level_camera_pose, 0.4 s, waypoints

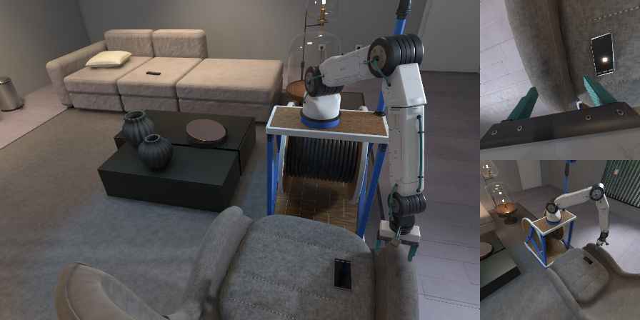R 478 872 663, 4 100 -6, -94 6 35, 90. Camera 1491, -3 57 82, 100 5 0
R619718416504600494406506535090

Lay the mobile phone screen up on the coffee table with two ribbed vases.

R591729426498597475406506532090
